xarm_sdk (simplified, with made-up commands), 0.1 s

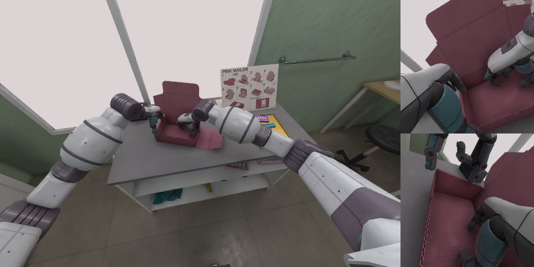R 768 -1 13, 1 1 -100, 74 67 1, 37, tips 23 19 142, 22 97 145, 9 55 93. L 755 144 100, -2 -9 -100, -97 24 0, 59, tips 21 -4 153, 20 -113 155, 9 -54 94. Base. Head -8 49. Camera 200 -10 636, 66 -9 -75, -14 -99 0
right.set_servo_cartesian([768.2, -1.3, 13.5, 179.2, -0.3, 132.2])
right.set_gripper_position(262)
right.move_thumb(23.3, 18.6, 142.4)
right.move_index(22.4, 96.7, 145.1)
right.move_middle(8.6, 54.7, 93.2)
left.set_servo_cartesian([754.7, 144.1, 99.6, -179.8, -5.2, -103.8])
left.set_gripper_position(423)
left.move_thumb(21.2, -3.6, 153.1)
left.move_index(19.9, -112.7, 154.7)
left.move_middle(8.6, -53.8, 93.5)
base.move(0.0, 0.0, 0.0)
head.move(-7.9, 48.8)

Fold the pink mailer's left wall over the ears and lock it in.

right.set_servo_cartesian([761.8, -13.3, -10.5, 179.9, -0.3, 135.0])
right.set_gripper_position(305)
right.move_thumb(22.2, 13.0, 143.9)
right.move_index(22.5, 97.0, 146.4)
right.move_middle(8.8, 54.6, 93.7)
left.set_servo_cartesian([756.0, 142.6, 103.9, -180.2, -11.0, -99.2])
left.set_gripper_position(427)
left.move_thumb(21.3, -3.9, 153.1)
left.move_index(20.9, -112.7, 154.7)
left.move_middle(8.4, -53.5, 93.9)
base.move(0.1, 0.1, 0.0)
